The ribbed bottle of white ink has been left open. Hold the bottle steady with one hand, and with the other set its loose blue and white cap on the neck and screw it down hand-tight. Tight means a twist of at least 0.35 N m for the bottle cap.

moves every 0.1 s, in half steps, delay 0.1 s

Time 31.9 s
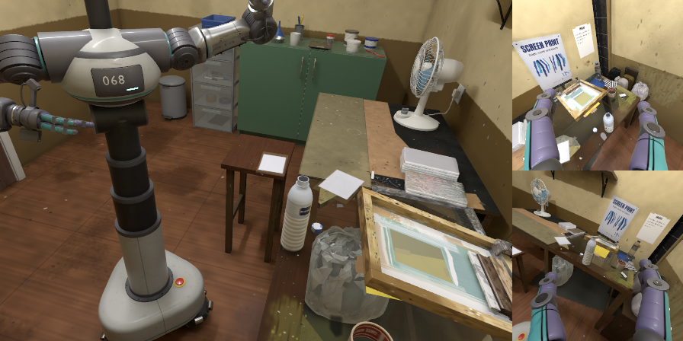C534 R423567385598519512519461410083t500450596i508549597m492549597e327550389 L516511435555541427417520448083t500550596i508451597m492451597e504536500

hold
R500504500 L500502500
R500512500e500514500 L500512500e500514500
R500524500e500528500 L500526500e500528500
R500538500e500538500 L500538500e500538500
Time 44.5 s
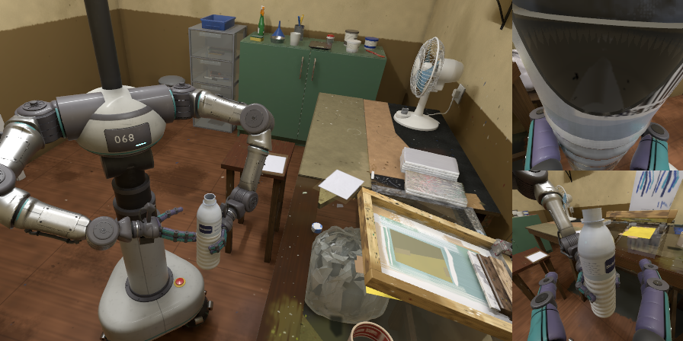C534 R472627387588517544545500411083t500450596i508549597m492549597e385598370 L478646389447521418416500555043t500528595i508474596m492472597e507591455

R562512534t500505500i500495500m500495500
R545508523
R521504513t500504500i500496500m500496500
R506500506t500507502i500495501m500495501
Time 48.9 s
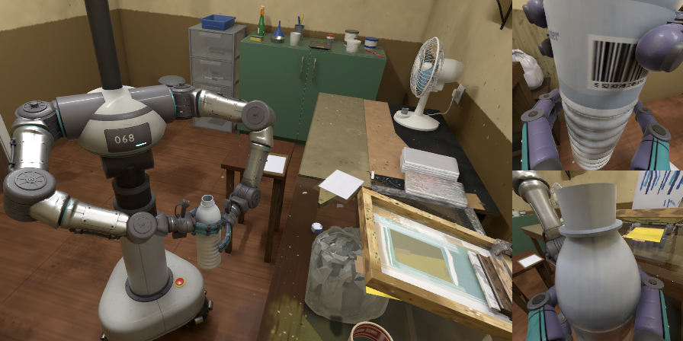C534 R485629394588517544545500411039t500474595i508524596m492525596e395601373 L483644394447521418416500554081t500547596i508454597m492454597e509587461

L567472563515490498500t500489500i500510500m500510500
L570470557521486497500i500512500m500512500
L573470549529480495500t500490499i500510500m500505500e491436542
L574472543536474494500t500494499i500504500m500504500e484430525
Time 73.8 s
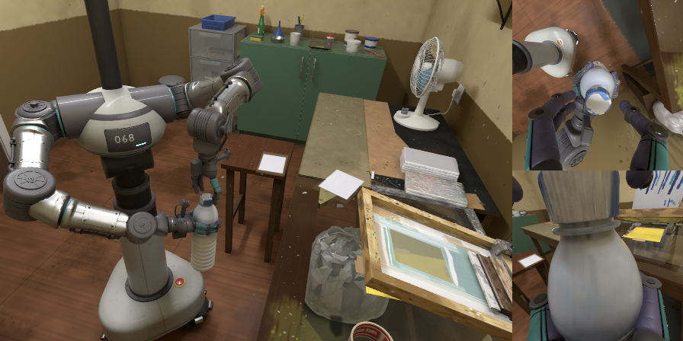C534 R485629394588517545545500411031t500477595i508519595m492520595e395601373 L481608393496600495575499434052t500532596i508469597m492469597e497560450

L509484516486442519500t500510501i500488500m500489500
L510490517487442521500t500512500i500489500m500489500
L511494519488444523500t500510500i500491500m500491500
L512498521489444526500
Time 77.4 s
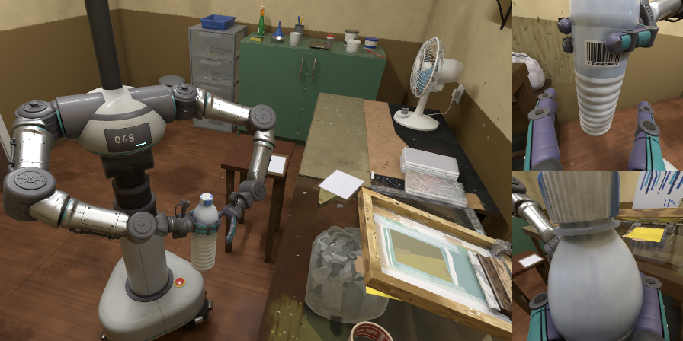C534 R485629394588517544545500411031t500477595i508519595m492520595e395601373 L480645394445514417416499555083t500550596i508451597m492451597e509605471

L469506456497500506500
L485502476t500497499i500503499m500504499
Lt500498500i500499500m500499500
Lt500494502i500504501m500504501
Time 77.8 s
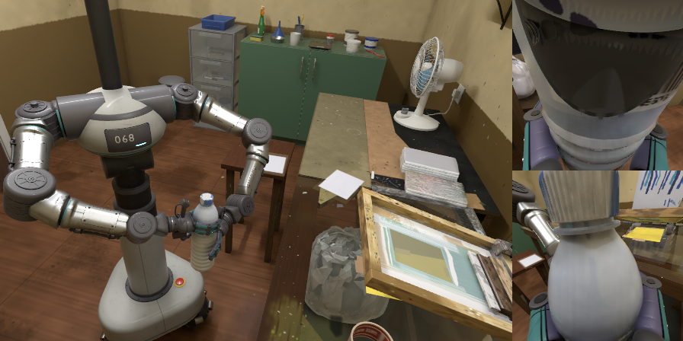C534 R485629394588517544545500411031t500477595i508519595m492520595e395601373 L475646386445511417417497555077t500545596i508456597m492457597e507608466

hold
Lt500494501i500506501m500506501
Lt500496500i500505500
Lt500497500m500503500
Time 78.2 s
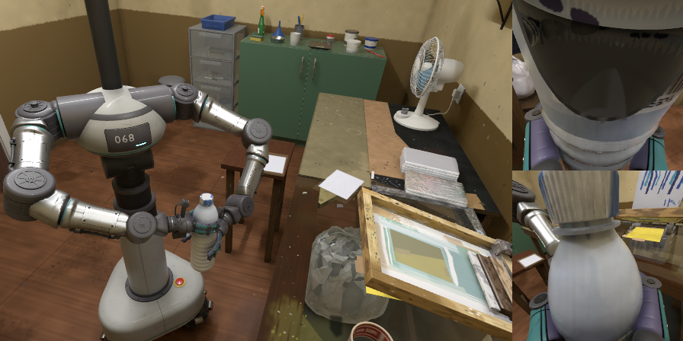C534 R484629394588517544545500411031t500477595i508519595m492520595e395601373 L475646386445511417417497555068t500539598i508460598m492461598e507608466

Lt500497500i500504500m500503500
Lt500497500m500503500
Lt500496499i500504500m500503499
Lt500496499i500504500m500504499
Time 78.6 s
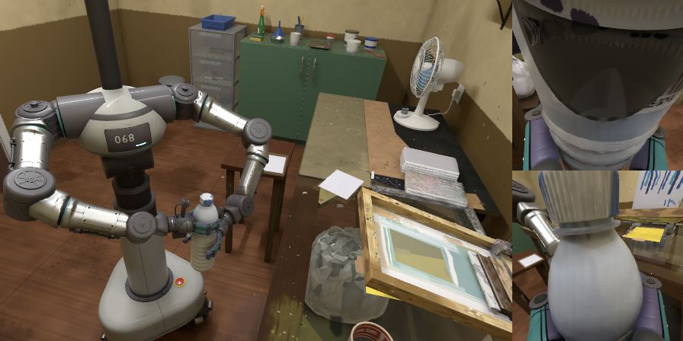C534 R484629394588517544545500411031t500477595i508519595m492520595e395601373 L475646386445511417417497555061t500536598i508463598m492464598e508608466

Lt500496499i500505500m500504499
Lt500496499i500505500m500504500
Lt500495500i500506500m500504500
Lt500493500i500507500m500506500
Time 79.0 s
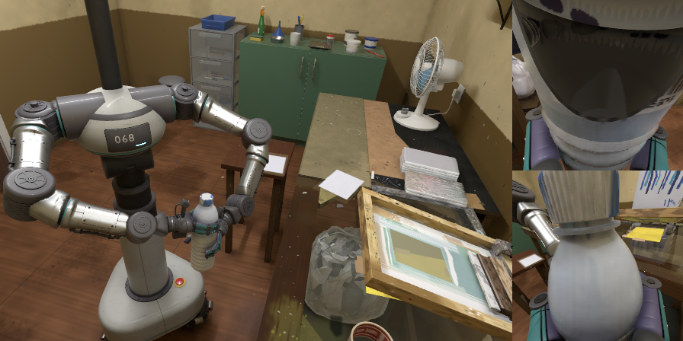C534 R485629394588517544545500411031t500477595i508519595m492520595e395601373 L475646386445511417417497555052t500532597i508468597m492469597e508608466

Lt500491499i500508499m500507499
Lt500489498i500508499m500507499
Lt500488498i500508499m500506499
Lt500488498i500507500
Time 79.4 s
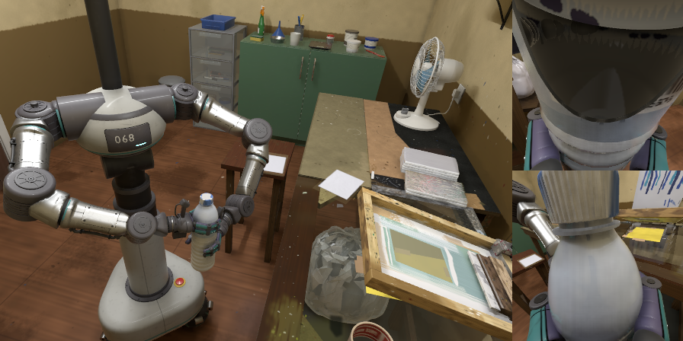C534 R485629394588517544545500411031t500477595i508519595m492520595e395601373 L475646386445511417417497555043t500528596i508473596m492475596e507608466

Lt500487498m500505500
Lt500486498i500507501m500506500
Lt500485497i500507500m500507499
hold
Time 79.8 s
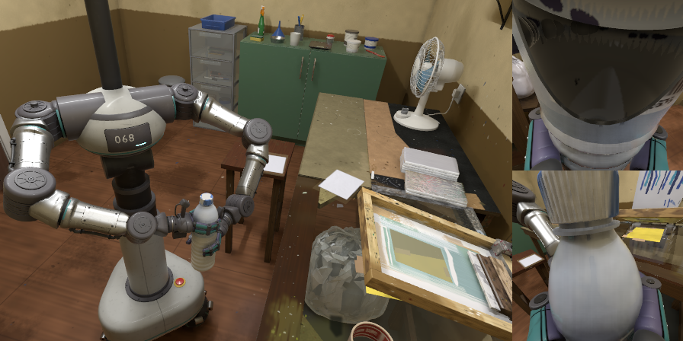C534 R485629394588517544545500411030t500477595i508518595m492519595e395601373 L475646386445511417416497555041t500527596i508475596m492476596e507608466

Lt500483496i500508499m500508499
Lt500482496i500509499m500509499
hold
Lt500480495m500511498
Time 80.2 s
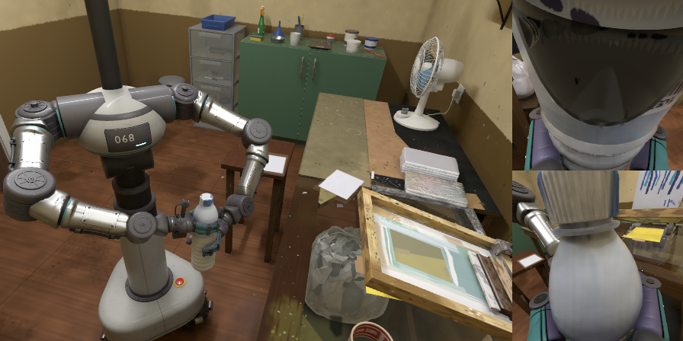C534 R485629394588517544545500411031t500477595i508518595m492519595e395601373 L475646386445511417416497555038t500526595i508477595m492477596e507608466

hold
Rt500520494i500486497m500485497
Rt500507499i500495500m500495500
Rt500499500i500501500m500500501 Lt500481496
Rm500501500
Rt500502500
Rt500502500i500501500m500500499
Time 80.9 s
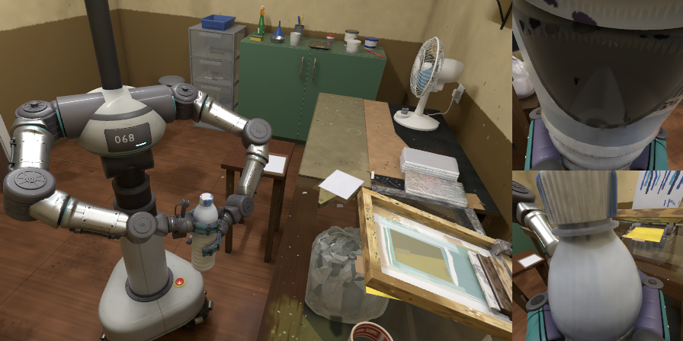C534 R485629394588517544545500411038t500472595i508521595m492522596e395601373 L475646386445511417416497555038t500526595i508477595m492476596e507608466

Rt500501500i500502501m500502500
Rt500497500i500508501m500508500
Rt500492500i500513501m500513501
Rt500488500i500517500m500517500
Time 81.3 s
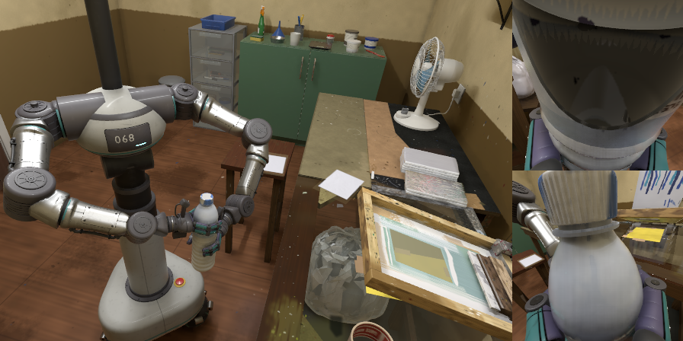C534 R485629394588517545545500411049t500468595i508529596m492529596e395601373 L475646386445511417416497555038t500526595i508477595m492476596e507608466

Rt500485500i500519499m500514500
Rt500493500i500515498m500507500
Rt500499501i500510499m500501501
Rt500503501i500499501
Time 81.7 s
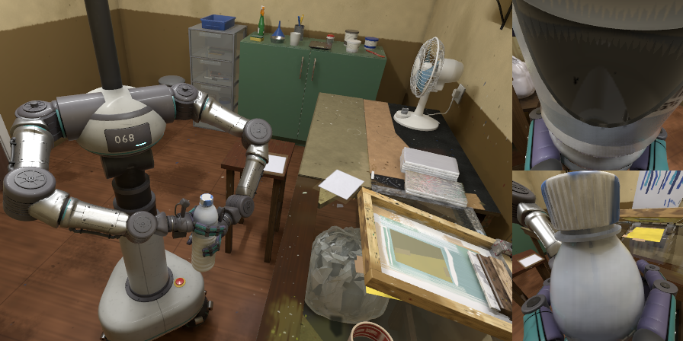C534 R485629394588518544545500411076t500457596i508548595m492541596e395601373 L475646386445511417417497555038t500526595i508476595m492476596e507608466

R495500498t500502500i500494501
R468494483t500497500i500496501m500503500
R437486469t500493500i500502501m500507500 L500496500
R417482457t500492500i500505501m500508500 L505486502
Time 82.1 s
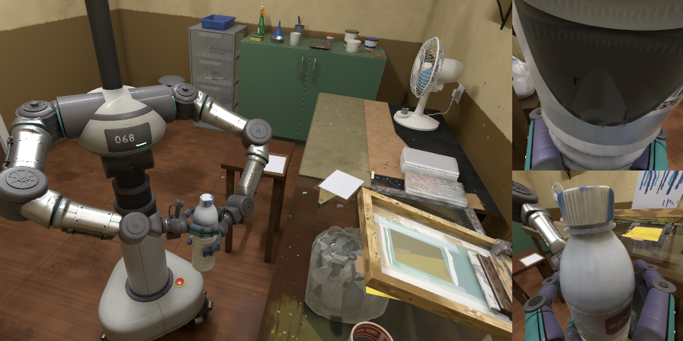C534 R477628390588518544545500411078t500455596i508545596m492544597e388599371 L475646386445511417417497555038t500526595i508476595m492476596e507608466

R413482454 L514472504500498500500
R427486463 L528460505500492500500
R447488474 L548448508501486497500t500479494i500511499m500515497
R473494488 L568444511503478496500t500476492i500514498m500517496
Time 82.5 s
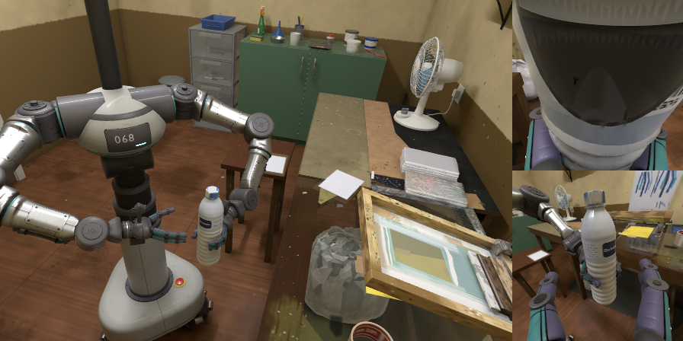C534 R461625382588518544545500411083t500450596i508549597m492549597e373594368 L482638387450511414413498550038t500526595i508476595m492476596e510603470

R492498498 L583448514505468497500t500474491i500516498m500519495
L593458515505464497500m500520495
L598466516505462497500
L600476516505460497500
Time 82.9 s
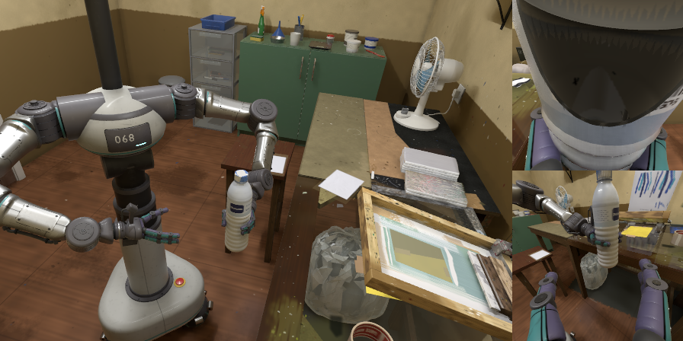C534 R460624382588518544545500411083t500450596i508549597m492549597e373593368 L502629390474515405403498526037t500525595i508477596m492476596e511597481

L600484516505462497500
L600494516505464497500
L600500516505466497500
L587508513503472498500
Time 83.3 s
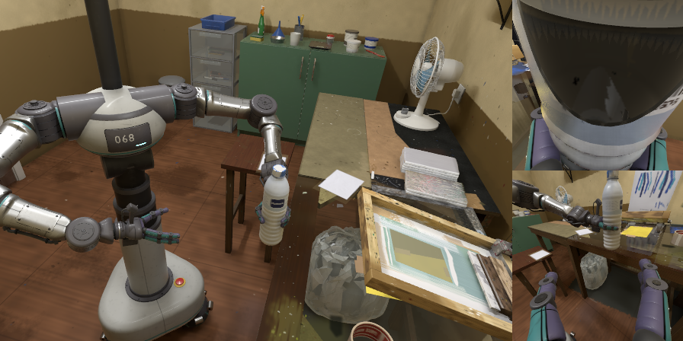C534 R460624382588518544545500411083t500450596i508549597m492549597e373593368 L525627393502519402400500498037t500525595i508477596m492476596e511596484

L572516510503480498500
L550522507
L528522505502496499500
L513512502
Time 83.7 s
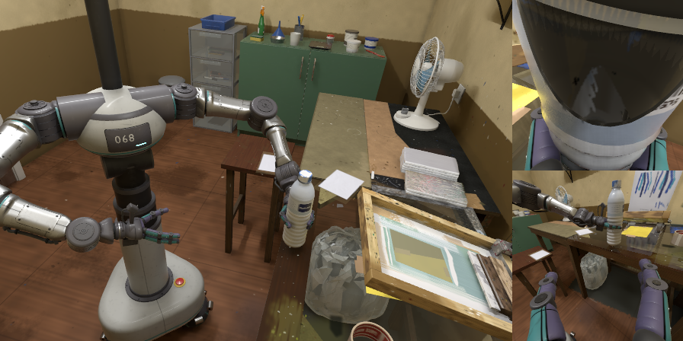C534 R461624382588518544545500411083t500450596i508549597m492549597e373593368 L537632394511521403401500489037t500525595i508477596m492476596e511598481

hold
hold
hold
L498502501498500501500
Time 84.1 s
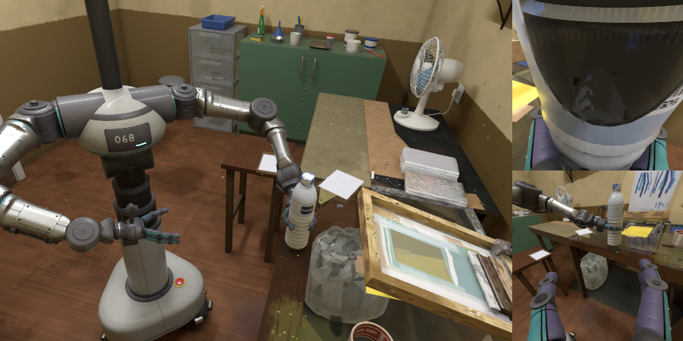C534 R461624382588518544545500411083t500450596i508549597m492549597e373593368 L538632394511521403401501488037t500525595i508477596m492476596e511598480

L497506504496500500500
L498506505495500498500
L500506504
L498506501
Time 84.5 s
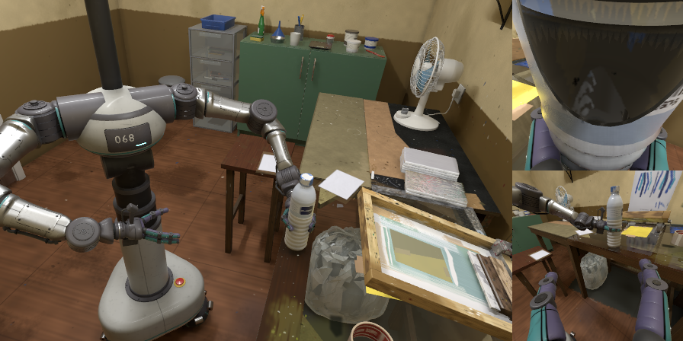C534 R461624382588518544545500411083t500450596i508549597m492549597e373593368 L538634395511517402401500488037t500525595i508477596m492476596e511600480

L497504499
L500502500
hold
L498500501
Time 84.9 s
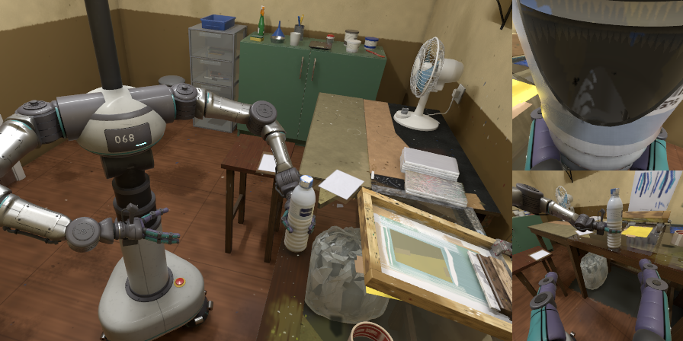C534 R461624382588518544545500411083t500450596i508549597m492549597e373593368 L538635395511517402401500489037t500525595i508477596m492476596e510600480

L498502501
hold
hold
L500498500
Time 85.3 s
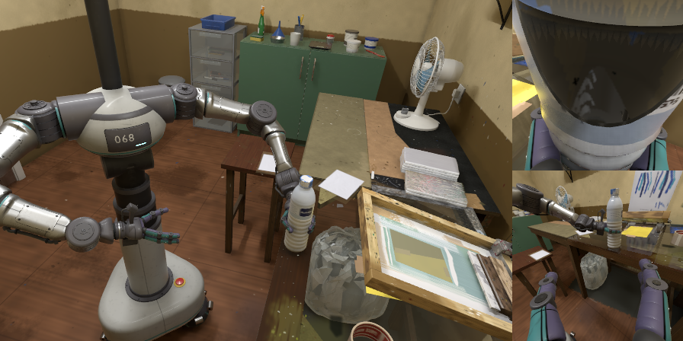C534 R460624382588518544545500411083t500450596i508549597m492549597e373593368 L538635395511517402401500489037t500525595i508477596m492476596e510600480

hold
hold
hold
hold
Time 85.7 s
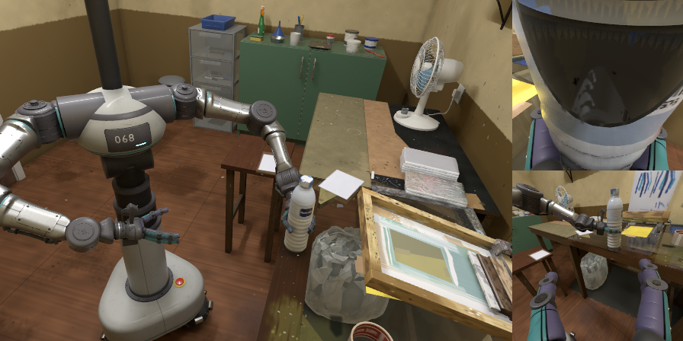C534 R460624382588518544545500411083t500450596i508549597m492549597e373593368 L538635395511517402401500488037t500525595i508477596m492476596e510600480

hold
hold
hold
Lt500482496i500511499m500514497
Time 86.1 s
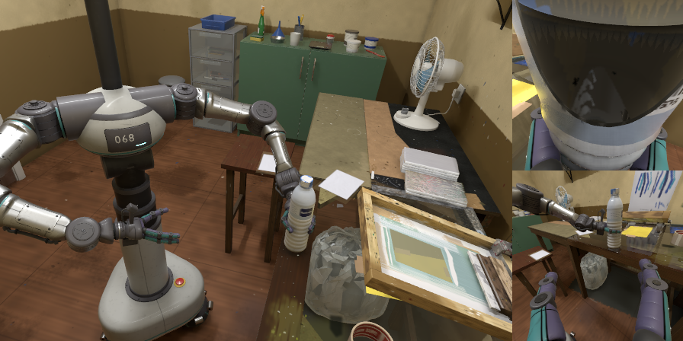C534 R460624382588518544545500411083t500450596i508549597m492549597e373593368 L538635395511517402401500488037t500525595i508477596m492476596e510600480

Lt500495500i500503500m500504500
Lt500501500i500499500m500499500
hold
hold
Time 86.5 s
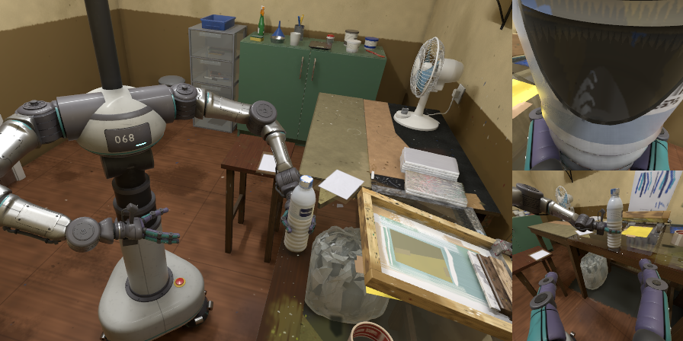C534 R460624382588518544545500411083t500450596i508549597m492549597e373593368 L538635395511517402401500488044t500530595i508475596m492474596e510600480

Lt500498500i500501500m500499500
Lt500499500i500498500m500497500
Lt500504500i500493501m500493500
Lt500508500i500488501m500488500
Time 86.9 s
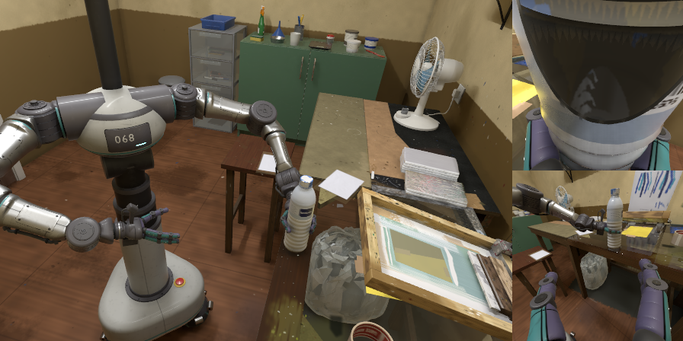C534 R460624382588518544545500411083t500450596i508549597m492549597e373593368 L538635395511517402401500488049t500531595i508471596m492471596e510600480

Lt500513500i500485500m500484499
Lt500515500i500483499m500488500
Li500485498
Lt500503500
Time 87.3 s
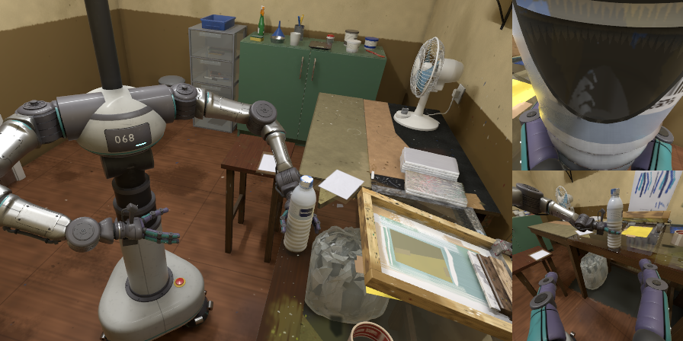C534 R460624382588518544545500411083t500450596i508549597m492549597e373593368 L538635395511517402401500489082t500547595i508451595m492456596e511600480

hold
L499500503i500500501
L496498518t500503500i500499500m500497500
L494492538i500499500m500495500
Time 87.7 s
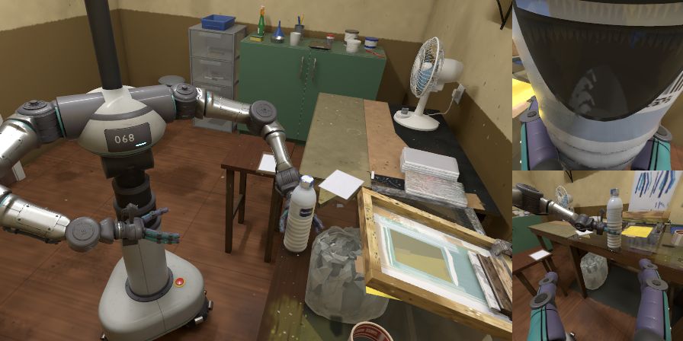C534 R460624382588518544545500411083t500450596i508549597m492549597e373593368 L537635397511517402401500488083t500547595i508447595m492455596e510600482

L493486557i500502501
L491482567i500504502
L490480572
L490482569
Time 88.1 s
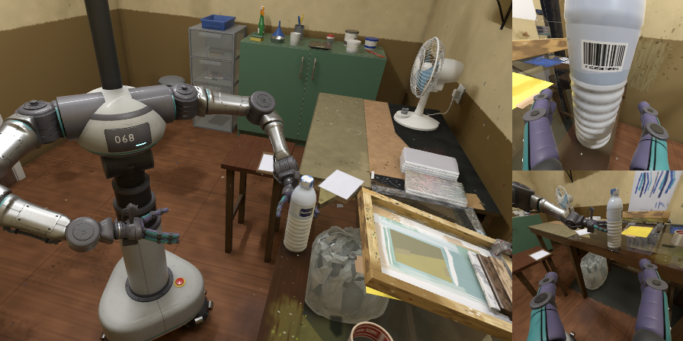C534 R460624382588518544545500411083t500450596i508549597m492549597e373593368 L536631411512518402401501488083t500550595i508449596m492450596e508595495

L492486555
L495488537
L498494517
L498498505
